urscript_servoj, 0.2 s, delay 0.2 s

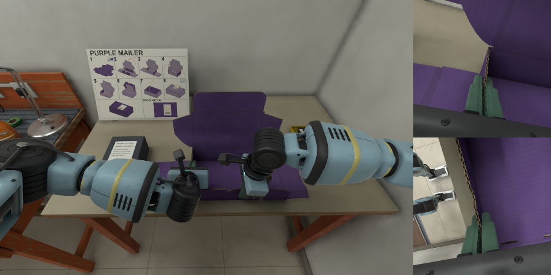R joints 96 36 -93 112 76 -76 -13, 418 -108 48, -2 13 -99, 100 0 -2, 3. L joints 95 20 -111 110 7 -85 110, 521 50 48, 84 -1 -54, -1 -100 1, 3. Torso joints 443. Base. Head 0 47. Camera 172 0 555, 68 0 -73, 0 -100 0
servoj([1.6778, 0.6352, -1.6195, 1.9568, 1.3251, -1.3323, -0.2328]) # right
rq_move(249) # right
servoj([1.6552, 0.3541, -1.9415, 1.9204, 0.1173, -1.4859, 1.9130]) # left
rq_move(249) # left
set_torso([0.443])
set_base([0.000, 0.000, 0.0000])
set_head([-0.0001, 0.8189])

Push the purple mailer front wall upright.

servoj([1.7210, 0.6468, -1.6060, 1.9930, 1.3509, -1.3572, -0.1595]) # right
rq_move(205) # right
servoj([1.6522, 0.3535, -1.9446, 1.9152, 0.1263, -1.4609, 1.9057]) # left
rq_move(255) # left
